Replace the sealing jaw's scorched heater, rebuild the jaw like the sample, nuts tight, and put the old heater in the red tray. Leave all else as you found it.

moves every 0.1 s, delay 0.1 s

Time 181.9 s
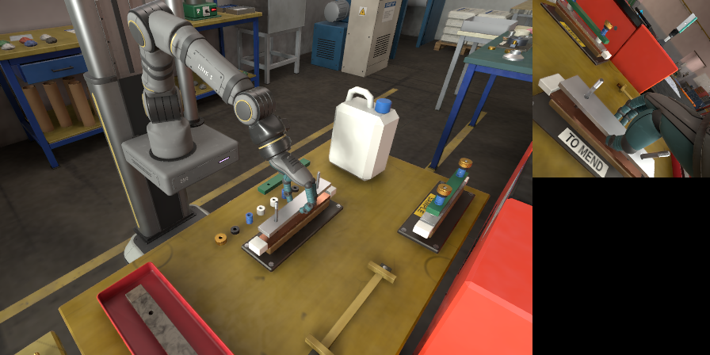C536 R518607368501600500574499432025t512520604i521557605m505557605e440534431

R499507500
R499507500
R500506500t501520494i498490497
R500507500
R500507499
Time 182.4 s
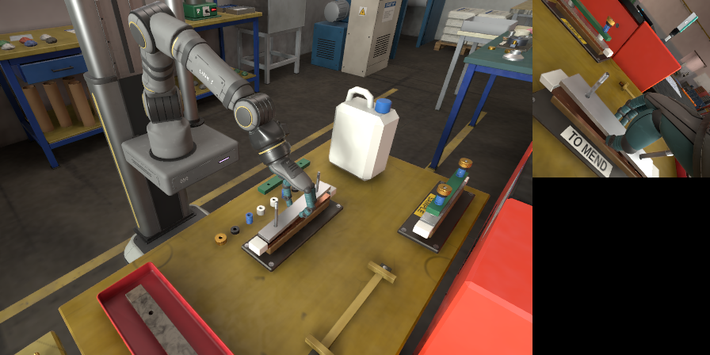C536 R518610368501600500574499432025t512520604i520557605m505557605e440534430

R499507499
R499506500
R499504500
hold
hold
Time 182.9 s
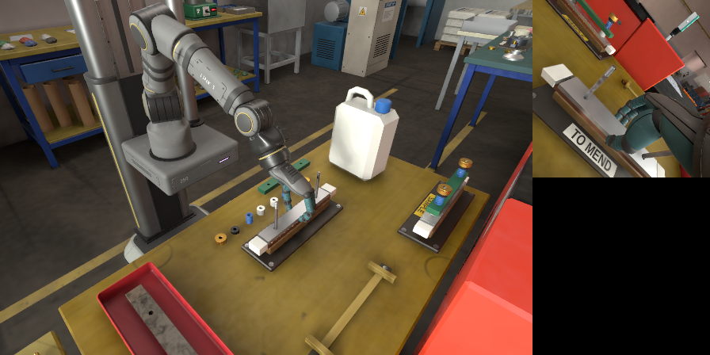C536 R518613368501600499574499432024t512520604i520557605m505557605e441535429

R500502499t501513497i499493499m500493498
R500503499t500503500i500498500m500498500
Rt500499500i500501500m500501500
Rt500499500i500502500m500502500
R499502500t500499500i500502500m500502500
R500500500t500498500i500503500m500503500
R500498500t500495500i500506500m500506500
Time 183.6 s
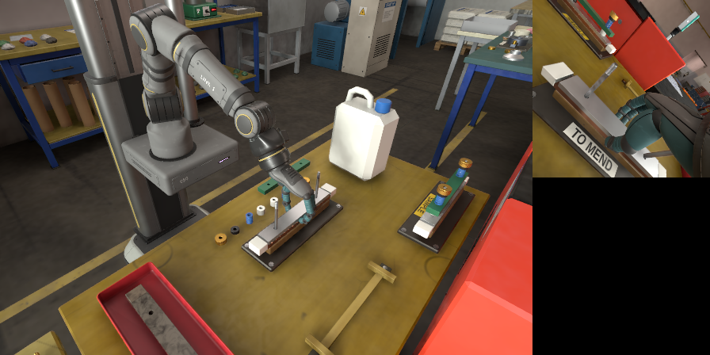C536 R518613368501600500574499432029t513517605i520559605m505559605e441535429

R500496500
R500488500t500497500
R499479501
R495474507501500499500
R490475516
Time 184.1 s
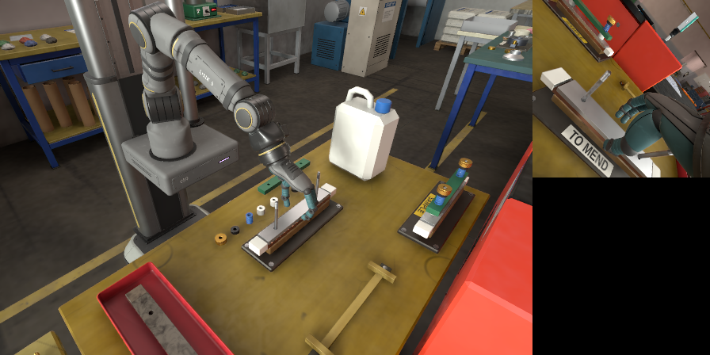C536 R518609368501600500574499432039t512513605i520565605m505565605e440534430

R481483530503501498500
R473493542503501498500
R471508545504501498500
R474520539503501499500
R483525525503501499500
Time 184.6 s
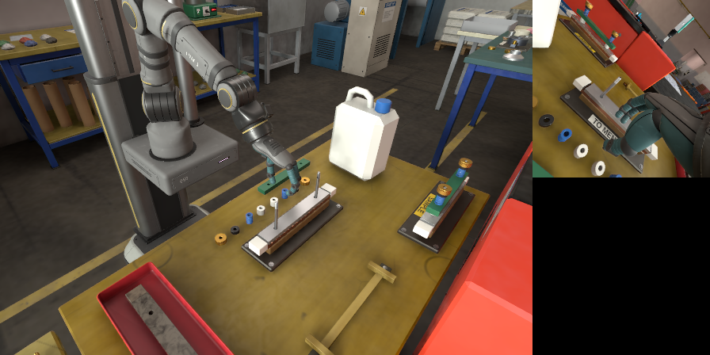C536 R509605383504600503573499432039t512513605i520565605m505565605e433528443

R491522512
R497514504
hold
R500502500
hold
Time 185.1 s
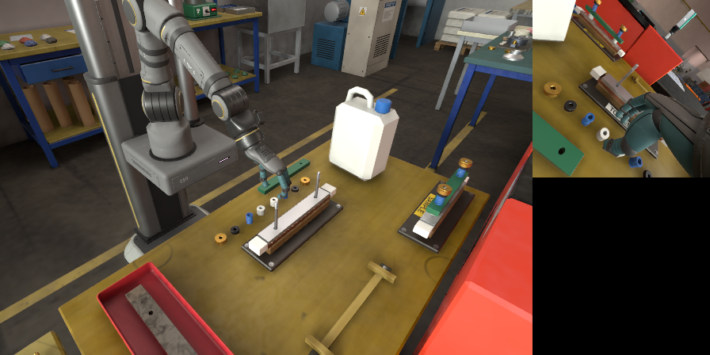C536 R506612387505600505573500431039t512513605i520565605m505565605e432527447

hold
R500510499t500502500i500499500m500499500
R500520499t501508499i500497499m500497499
R500526499t500503500i500498500m500497500
R500525499t500505500i500498500m500498500
R500517499t501510498i500494500m500495499
